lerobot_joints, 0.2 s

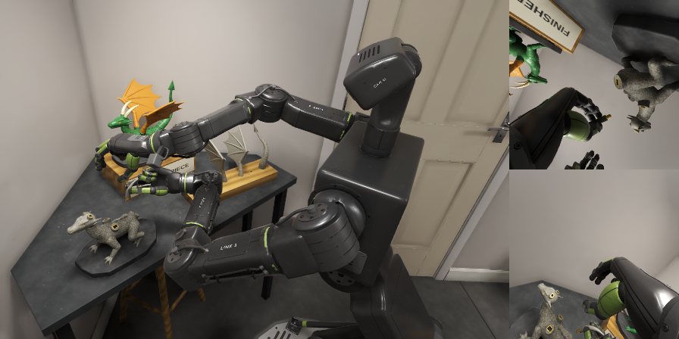R joints 100 -10 -94 72 -145 62 -95, 584 225 284, 46 22 -86, 83 25 51, 40, tips 15 19 124, 23 74 125, 6 74 125, -10 40 66, -21 39 60. L joints 54 15 -74 88 -35 -99 -25, 595 167 185, 38 90 22, -90 31 30, 5, tips 15 -36 125, 24 -56 126, 6 -56 125, -10 -43 56, -22 -42 51. Torso joints 401. Base. Camera -29 664 771, 37 -74 -55, -87 -49 8
{"right_j1.pos": 99.6, "right_j2.pos": -10.0, "right_j3.pos": -94.3, "right_j4.pos": 71.8, "right_j5.pos": -145.2, "right_j6.pos": 61.9, "right_j7.pos": -95.0, "right_grip.pos": 41, "right_thumb_x.pos": 15.1, "right_thumb_y.pos": 19.5, "right_thumb_z.pos": 124.1, "right_index_x.pos": 23.4, "right_index_y.pos": 74.3, "right_index_z.pos": 125.2, "right_middle_x.pos": 6.0, "right_middle_y.pos": 74.0, "right_middle_z.pos": 125.4, "right_ring_x.pos": -10.1, "right_ring_y.pos": 40.3, "right_ring_z.pos": 66.3, "right_little_x.pos": -21.4, "right_little_y.pos": 39.2, "right_little_z.pos": 59.7, "left_j1.pos": 54.3, "left_j2.pos": 14.9, "left_j3.pos": -73.7, "left_j4.pos": 87.8, "left_j5.pos": -35.3, "left_j6.pos": -98.9, "left_j7.pos": -25.4, "left_grip.pos": 5, "left_thumb_x.pos": 14.7, "left_thumb_y.pos": -36.3, "left_thumb_z.pos": 124.5, "left_index_x.pos": 23.7, "left_index_y.pos": -55.9, "left_index_z.pos": 126.0, "left_middle_x.pos": 6.0, "left_middle_y.pos": -56.2, "left_middle_z.pos": 125.1, "left_ring_x.pos": -10.3, "left_ring_y.pos": -42.7, "left_ring_z.pos": 55.8, "left_little_x.pos": -21.8, "left_little_y.pos": -41.7, "left_little_z.pos": 50.7, "t1.pos": 401.1, "forward.pos": 0.0, "left.pos": 0.0, "turn_left.pos": 0.0}

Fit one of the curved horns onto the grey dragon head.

{"right_j1.pos": 99.6, "right_j2.pos": -9.9, "right_j3.pos": -94.3, "right_j4.pos": 71.8, "right_j5.pos": -145.1, "right_j6.pos": 61.9, "right_j7.pos": -95.0, "right_grip.pos": 42, "right_thumb_x.pos": 15.2, "right_thumb_y.pos": 19.4, "right_thumb_z.pos": 124.1, "right_index_x.pos": 23.4, "right_index_y.pos": 74.9, "right_index_z.pos": 125.2, "right_middle_x.pos": 6.0, "right_middle_y.pos": 74.1, "right_middle_z.pos": 125.4, "right_ring_x.pos": -10.2, "right_ring_y.pos": 40.4, "right_ring_z.pos": 66.8, "right_little_x.pos": -20.7, "right_little_y.pos": 38.7, "right_little_z.pos": 59.3, "left_j1.pos": 58.3, "left_j2.pos": 15.4, "left_j3.pos": -71.4, "left_j4.pos": 81.0, "left_j5.pos": -32.6, "left_j6.pos": -99.4, "left_j7.pos": -26.0, "left_grip.pos": 0, "left_thumb_x.pos": 16.4, "left_thumb_y.pos": -45.4, "left_thumb_z.pos": 121.7, "left_index_x.pos": 22.9, "left_index_y.pos": -50.1, "left_index_z.pos": 124.1, "left_middle_x.pos": 6.4, "left_middle_y.pos": -52.7, "left_middle_z.pos": 123.4, "left_ring_x.pos": -10.5, "left_ring_y.pos": -42.8, "left_ring_z.pos": 55.6, "left_little_x.pos": -21.3, "left_little_y.pos": -41.7, "left_little_z.pos": 50.6, "t1.pos": 400.9, "forward.pos": 0.0, "left.pos": 0.1, "turn_left.pos": 0.0}
